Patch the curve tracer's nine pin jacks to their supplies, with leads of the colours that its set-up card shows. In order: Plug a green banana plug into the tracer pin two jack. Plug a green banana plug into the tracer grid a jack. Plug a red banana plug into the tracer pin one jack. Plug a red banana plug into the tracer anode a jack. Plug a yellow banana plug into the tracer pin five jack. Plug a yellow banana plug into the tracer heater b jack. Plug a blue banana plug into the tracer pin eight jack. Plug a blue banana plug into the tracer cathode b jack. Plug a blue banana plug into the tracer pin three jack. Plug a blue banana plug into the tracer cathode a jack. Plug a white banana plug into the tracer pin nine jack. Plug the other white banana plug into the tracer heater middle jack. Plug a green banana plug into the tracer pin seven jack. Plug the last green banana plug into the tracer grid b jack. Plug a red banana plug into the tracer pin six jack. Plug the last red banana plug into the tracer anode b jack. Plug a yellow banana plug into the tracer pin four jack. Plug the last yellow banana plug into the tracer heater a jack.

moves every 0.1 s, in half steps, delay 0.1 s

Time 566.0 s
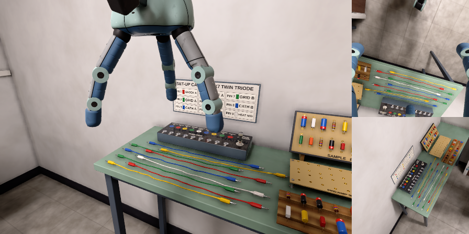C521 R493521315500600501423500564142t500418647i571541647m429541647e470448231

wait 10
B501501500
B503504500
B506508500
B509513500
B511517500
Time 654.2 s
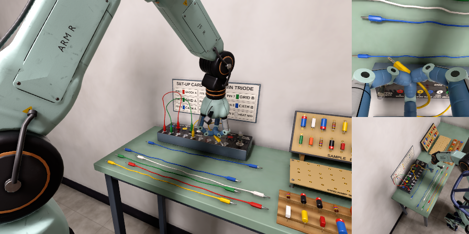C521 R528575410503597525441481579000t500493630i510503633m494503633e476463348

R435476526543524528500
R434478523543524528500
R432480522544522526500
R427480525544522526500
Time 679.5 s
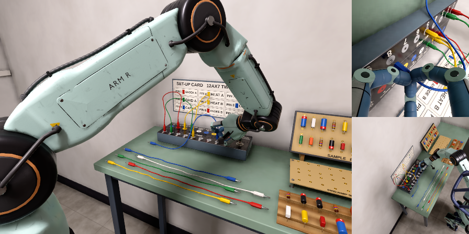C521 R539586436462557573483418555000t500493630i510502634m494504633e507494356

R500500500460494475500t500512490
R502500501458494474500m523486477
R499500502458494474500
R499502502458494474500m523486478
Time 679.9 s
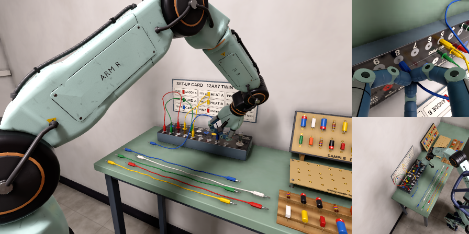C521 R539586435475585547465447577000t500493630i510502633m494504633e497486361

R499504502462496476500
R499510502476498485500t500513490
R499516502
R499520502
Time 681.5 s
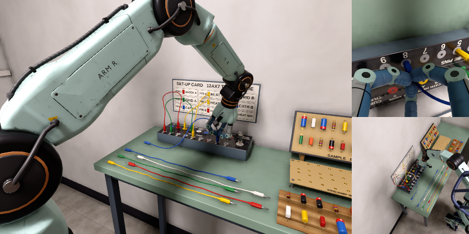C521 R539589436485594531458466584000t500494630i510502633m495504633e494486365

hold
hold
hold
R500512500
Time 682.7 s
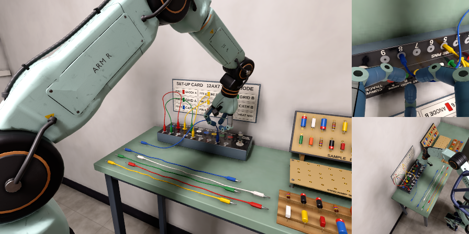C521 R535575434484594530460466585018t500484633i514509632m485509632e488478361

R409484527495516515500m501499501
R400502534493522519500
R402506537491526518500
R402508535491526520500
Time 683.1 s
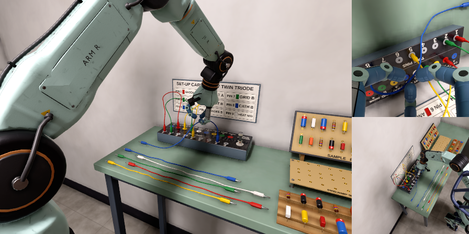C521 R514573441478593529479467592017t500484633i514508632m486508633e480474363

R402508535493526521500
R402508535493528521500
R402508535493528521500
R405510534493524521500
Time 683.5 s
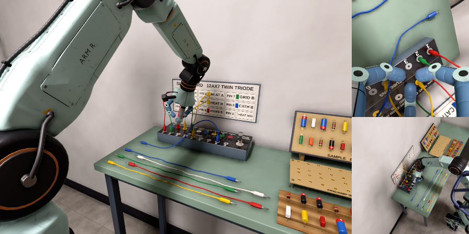C521 R494575447471591528500470596017t500484633i514508632m486508633e475473365

R405512534494522517500
R407524532495518513500
R415538529498514512500
R448558520
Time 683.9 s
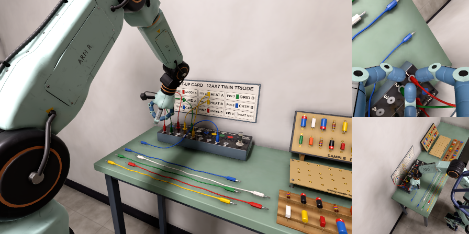C521 R471580455464589529520476595017t500484633i514508632m486508633e468474371

R483568507499502502500
R498560499
R501542498
R500522500
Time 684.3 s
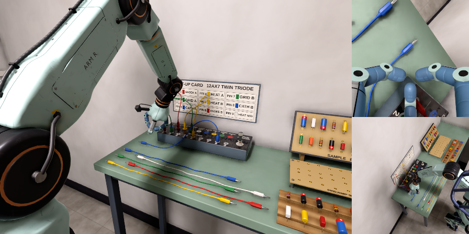C521 R469593456464588529521477595017t500484633i514508632m486508633e470480376

hold
hold
hold
R487504502500514500500
R471510504500526500500
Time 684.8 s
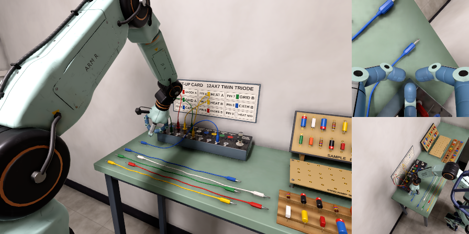C521 R469594456464588530522477595017t500484633i514508632m486508633e469480376

R463520503500524500500
R466532505500516500500
R480544503
R494550500
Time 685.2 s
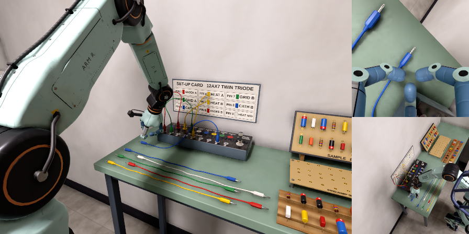C521 R462598457469588535536477591017t500484633i514508632m486508633e466480377

R500544500
R500532500
R496516494
R493506491
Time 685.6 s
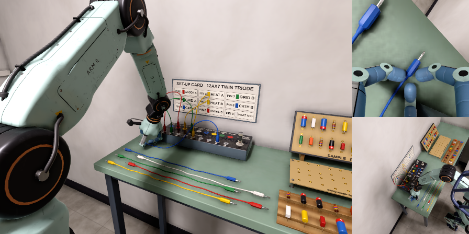C521 R461607457469588535536477590017t500484633i514508632m486508633e467485381

R496506494
R499510497
Ri499500501m499500500
hold
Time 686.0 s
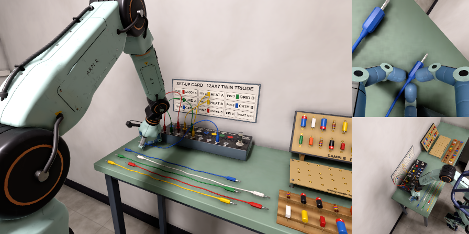C521 R460608456469588536536476590016t500484632i515508632m487508632e467485381

hold
hold
Rt500504501i496498502m503497501
Ri496498501
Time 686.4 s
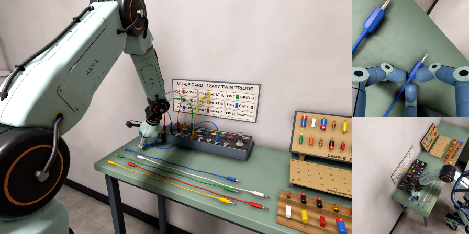C521 R460608456469588536536476590016t500485632i515508632m487508632e467485381

Rt500504500m504497500
Rt500505500i495498501m505497500
R498510499t500505500m500500499
Rt500499500
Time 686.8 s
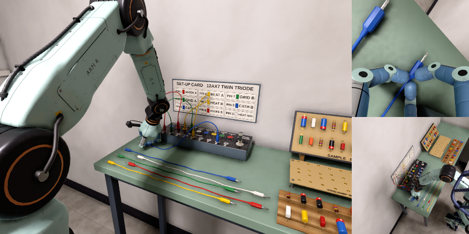C521 R460608456469588536536476590010t500490633i515507632m490506634e467485381

Rt500499499
Ri495498500
Ri499500500
Rt500504498i494498497m505497497
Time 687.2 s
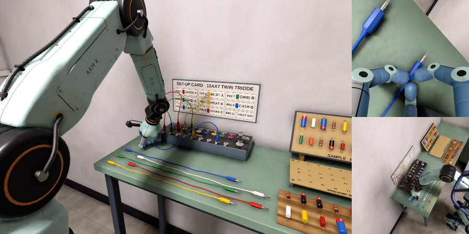C521 R460608456469588536536476590011t500489632i514507632m489507633e467484381

Rt500508495i490495494m510494493
Ri489494494m510494493
Ri491495496m509494493
Rt500507496m509493493
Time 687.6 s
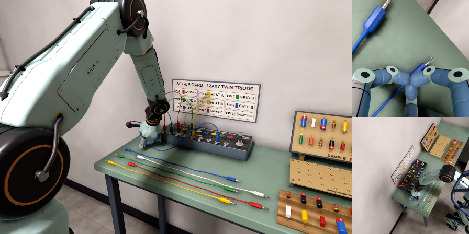C521 R460608456469588535536477590002t500492631i507504627m492506631e467485382

R498502499t500508495i494497498m509493492
R497496497i494496497m510492492
R496486494
R495476492t500506496i496497499m508493494
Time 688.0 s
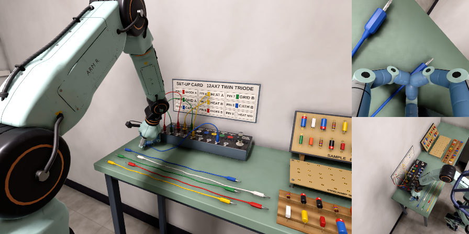C521 R460608455469588535536477590001t500493631i506504628m493507632e467484381

R496470494
R497466497t500507496
R498470499
R500486500
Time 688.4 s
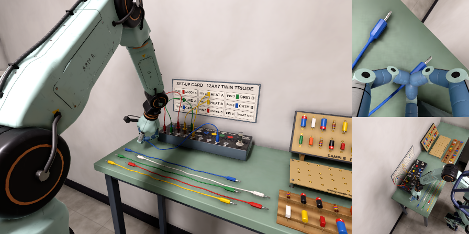C521 R459601454469588535536477590001t500492632i506504629m493506632e465480378

hold
hold
hold
Rt500508495i495497497m509493493
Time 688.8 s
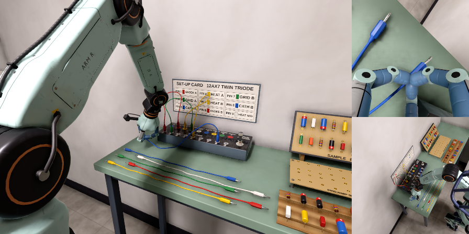C521 R459600454469588535536477590001t500493632i506504629m493507633e465479377

hold
R500488500501500498500
R500464500499498496500
R503436499495494490500
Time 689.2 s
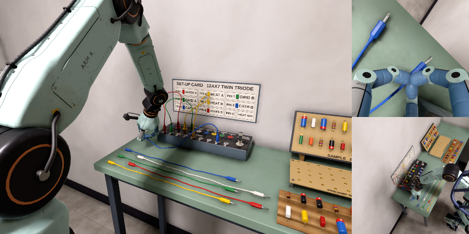C521 R459598454470588535536476590000t500493633i506504630m493507633e465478377

R508410496491490478500
R519404488486484467500
R534410476485482460500t500508494i494496496m510492491
R546432466484480456500t500509493i493495495m511491490
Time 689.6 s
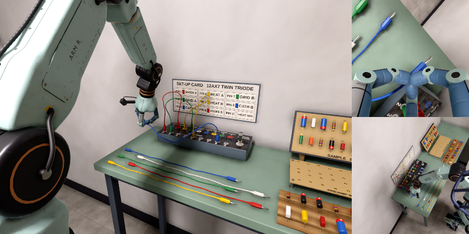C521 R464577451487596525521478595000t500493633i506504630m493507633e458467366

R551454459482480455500t500510493i491494494m512490489
R549472458482480455500t500511492i491494493m513490488
R547480458480480455500
R545484459480480455500
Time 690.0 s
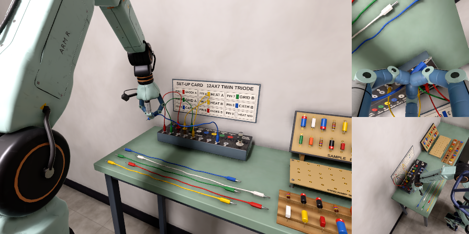C521 R474570443513598515502484599000t500493633i506504630m493507633e456463361

R542488460482480455500
R540490459483478453500
R538490459483478453500
R538492459482480455500
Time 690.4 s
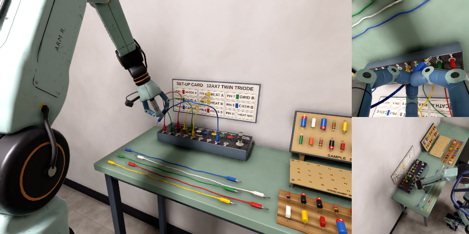C521 R485567434544590508484499599000t500493633i506504630m493507633e453461359

R539494457482480455500
R545496457482480455500
R552498461482480455500
R562500482482480455500
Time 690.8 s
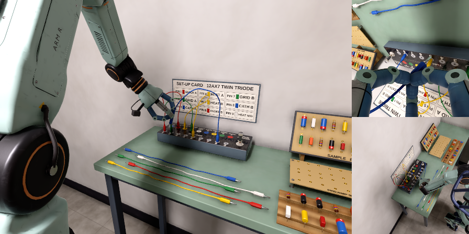C521 R495565426570571507472518594000t500493633i506504630m493507633e451460358

R573502516483482458500
R575502551487486466500
R568502576492492480500
R564504589
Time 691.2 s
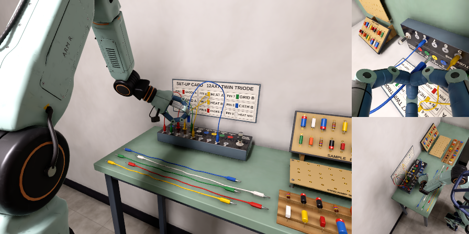C521 R510564431586551510469536588000t500493633i506504630m493507633e454466366

R563506591
R557514584
R548526573
R535534551
